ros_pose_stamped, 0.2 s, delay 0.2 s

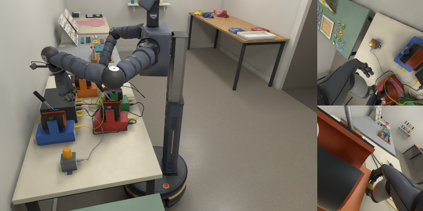R 456 -286 841, 9 1 -100, 19 -98 1, 12, tips 12 32 123, 24 59 125, 6 59 125, -10 43 56, -22 42 51. L 439 371 1134, -24 -62 -74, 13 -78 61, 29, tips 15 -25 124, 23 -68 126, 6 -69 125, -10 -40 66, -22 -39 59. Base. Camera 45 1410 1711, -3 -85 -52, -100 1 4
right_pose: {position: {x: 0.4557, y: -0.2864, z: 0.8406}, orientation: {x: -0.994, y: -0.096, z: -0.043, w: 0.001}}
right_gripper: {position: 0.0119}
right_thumb: {thumb_x: 0.0122, thumb_y: 0.0324, thumb_z: 0.1234}
right_index: {index_x: 0.0239, index_y: 0.0592, index_z: 0.1249}
right_middle: {middle_x: 0.0059, middle_y: 0.0595, middle_z: 0.1252}
right_ring: {ring_x: -0.0099, ring_y: 0.0429, ring_z: 0.0560}
right_little: {little_x: -0.0221, little_y: 0.0422, little_z: 0.0508}
left_pose: {position: {x: 0.4389, y: 0.3708, z: 1.1339}, orientation: {x: 0.934, y: 0.023, z: -0.136, w: 0.331}}
left_gripper: {position: 0.0286}
left_thumb: {thumb_x: 0.0146, thumb_y: -0.0249, thumb_z: 0.1243}
left_index: {index_x: 0.0233, index_y: -0.0684, index_z: 0.1256}
left_middle: {middle_x: 0.0061, middle_y: -0.0686, middle_z: 0.1252}
left_ring: {ring_x: -0.0098, ring_y: -0.0403, ring_z: 0.0658}
left_little: {little_x: -0.0216, little_y: -0.0392, little_z: 0.0592}
base: {forward: 0.0000, left: 0.0000, turn_left: 0.000}

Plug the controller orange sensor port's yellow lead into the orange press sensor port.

right_pose: {position: {x: 0.4567, y: -0.2844, z: 0.8404}, orientation: {x: -0.994, y: -0.096, z: -0.046, w: 0.005}}
right_gripper: {position: 0.0000}
right_thumb: {thumb_x: 0.0180, thumb_y: 0.0605, thumb_z: 0.1114}
right_index: {index_x: 0.0212, index_y: 0.0452, index_z: 0.1190}
right_middle: {middle_x: 0.0052, middle_y: 0.0438, middle_z: 0.1172}
right_ring: {ring_x: -0.0100, ring_y: 0.0432, ring_z: 0.0559}
right_little: {little_x: -0.0217, little_y: 0.0422, little_z: 0.0508}
left_pose: {position: {x: 0.4404, y: 0.3716, z: 1.1330}, orientation: {x: 0.933, y: 0.023, z: -0.137, w: 0.331}}
left_gripper: {position: 0.0290}
left_thumb: {thumb_x: 0.0140, thumb_y: -0.0243, thumb_z: 0.1243}
left_index: {index_x: 0.0233, index_y: -0.0693, index_z: 0.1256}
left_ring: {ring_x: -0.0098, ring_y: -0.0404, ring_z: 0.0660}
left_little: {little_x: -0.0210, little_y: -0.0390, little_z: 0.0584}
base: {forward: 0.0003, left: 0.0000, turn_left: 0.001}
